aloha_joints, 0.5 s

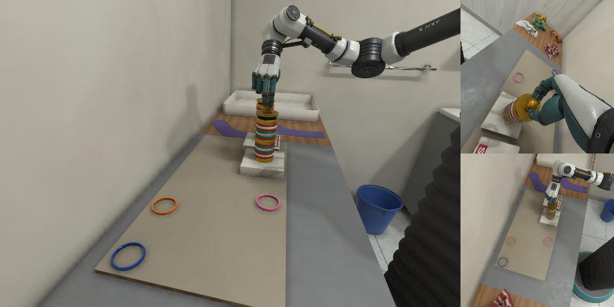R joints 25 55 87 86 -94 -55, 453 -449 254, 0 0 -100, 49 87 0, 26, tips 15 26 125, 24 66 125, 6 68 125, -10 40 66, -22 39 60. Torso joints 447. Base. Camera 733 240 438, -20 -87 -45, -98 21 2
[0.435, 0.961, 1.522, 1.506, -1.633, -0.965, 0.27, 0.015, 0.026, 0.125, 0.024, 0.066, 0.125, 0.006, 0.068, 0.125, -0.010, 0.040, 0.066, -0.022, 0.039, 0.060, 0.447, 0.000, 0.000, 0.000]

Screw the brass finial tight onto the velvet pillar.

[0.410, 0.975, 1.548, 1.500, -1.594, -0.914, 0.08, 0.016, 0.045, 0.119, 0.023, 0.059, 0.123, 0.006, 0.058, 0.122, -0.009, 0.040, 0.060, -0.021, 0.039, 0.055, 0.447, 0.000, 0.000, 0.000]
